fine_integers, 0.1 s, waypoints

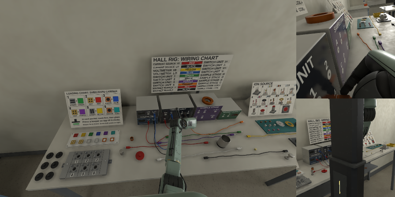R 395 673 56, 11 67 -73, 99 -17 -1, 2, tips 20 42 148, 21 71 151, 8 54 76, -13 52 68. Base. Head 86 42. Camera 36 84 841, 5 74 -67, 100 -7 0
39494,67348,5584,-19498,-16402,-7622,165,1969,4150,14789,2113,7076,15124,826,5374,7618,-1333,5188,6757,0,0,0,14995,7318

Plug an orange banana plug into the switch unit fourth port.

39351,65353,10584,-19452,-16305,-7702,854,1973,3582,14832,2085,7535,15013,826,5424,7868,-1333,5088,7057,-9,0,-10,14880,7357
